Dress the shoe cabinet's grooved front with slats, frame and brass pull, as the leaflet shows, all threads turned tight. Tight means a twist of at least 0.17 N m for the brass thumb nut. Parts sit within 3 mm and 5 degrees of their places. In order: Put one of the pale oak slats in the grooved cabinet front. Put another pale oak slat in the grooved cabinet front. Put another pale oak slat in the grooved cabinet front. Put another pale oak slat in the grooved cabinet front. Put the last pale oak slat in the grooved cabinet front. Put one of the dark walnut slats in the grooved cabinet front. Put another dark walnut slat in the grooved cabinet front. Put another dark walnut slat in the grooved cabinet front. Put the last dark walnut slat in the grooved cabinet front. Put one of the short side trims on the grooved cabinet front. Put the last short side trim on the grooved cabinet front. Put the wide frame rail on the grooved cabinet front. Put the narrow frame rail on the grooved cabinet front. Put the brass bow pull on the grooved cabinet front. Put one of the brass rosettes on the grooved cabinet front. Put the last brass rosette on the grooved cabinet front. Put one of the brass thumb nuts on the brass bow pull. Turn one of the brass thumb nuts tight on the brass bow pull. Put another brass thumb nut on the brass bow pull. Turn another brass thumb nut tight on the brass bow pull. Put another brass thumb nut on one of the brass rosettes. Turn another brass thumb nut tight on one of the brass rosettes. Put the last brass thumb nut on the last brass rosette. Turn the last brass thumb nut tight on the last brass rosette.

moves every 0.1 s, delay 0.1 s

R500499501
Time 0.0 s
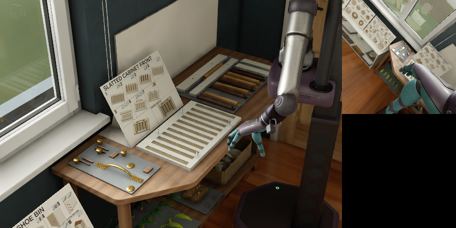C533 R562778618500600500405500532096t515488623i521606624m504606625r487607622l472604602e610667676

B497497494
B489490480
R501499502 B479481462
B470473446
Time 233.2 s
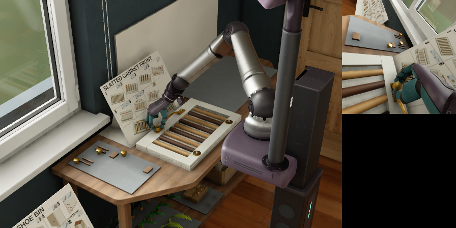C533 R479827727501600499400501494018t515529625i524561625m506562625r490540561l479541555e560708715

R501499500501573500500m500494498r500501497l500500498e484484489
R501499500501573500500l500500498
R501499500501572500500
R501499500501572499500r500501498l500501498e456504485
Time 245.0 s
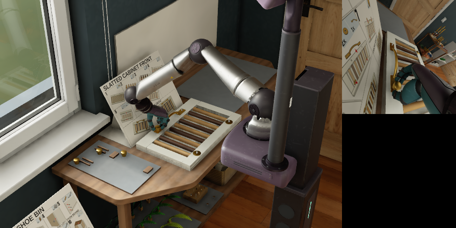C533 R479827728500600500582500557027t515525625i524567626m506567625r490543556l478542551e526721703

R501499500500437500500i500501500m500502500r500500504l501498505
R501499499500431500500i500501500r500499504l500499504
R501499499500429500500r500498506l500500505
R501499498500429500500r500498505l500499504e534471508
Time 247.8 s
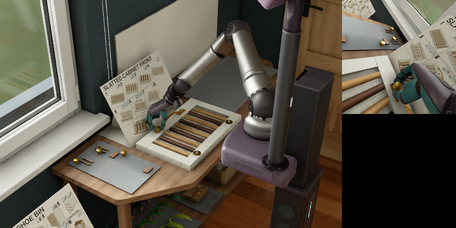C533 R479827727501600499401501515018t514529624i524560625m506562625r490540560l479539554e559706714

R501499500502572500500r500501497e463485481
R502499500502572500500l500501498
R501499500501572499500
R501499500501572499500e450507480
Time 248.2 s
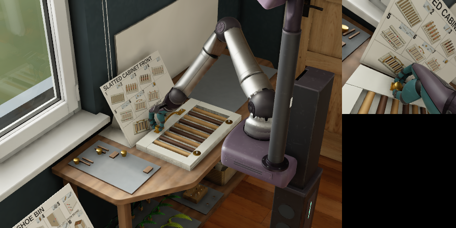C533 R479827728499600499445500584018t515529624i524561625m506562625r490541557l479540552e546702708

R501499500501572499500r499501499l500501499
R501499499500573499500
R501499499500573499500
R501499499500573499500t502514496r500502499l500501500
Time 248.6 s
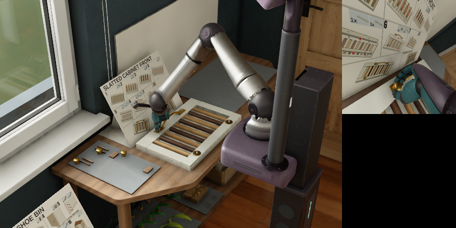C533 R479827728499600500526500597018t515529624i524561625m506562625r490542556l478541551e532708703

R501499498500572499500
R501499498499568499500t501511497i499495498m500496498r500501500
R501499498499548499500t500504499i500498499m500499499r500499500
Rt500499500i500501500m500501500l500499500
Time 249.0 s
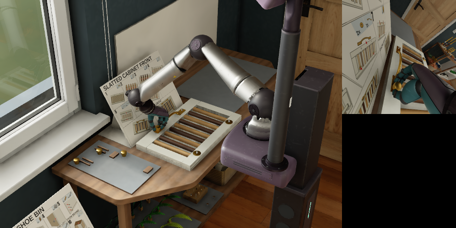C533 R479828728500600500586500551018t515529624i524561625m506563625r490543556l478542551e525720702

R501499499500507500500t500496500i500503500m500503500r500499500
R501499499500495500500t500495500i499505500m500505500
R500499500500475500500m500504500
R500499501500453500500t500499500i500502500
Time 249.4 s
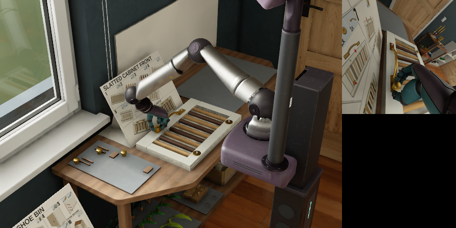C533 R479827728500600500586500552028t515524624i523566625m506567625r490542556l478541551e525720702

R501499500500437500500t500501500i500503500m500502500r500500503l501498502
R501499499500431500500m500501500r500499504l501499505e525465504
R501499499500429500500r500499508l501499504
R501500499500429500500
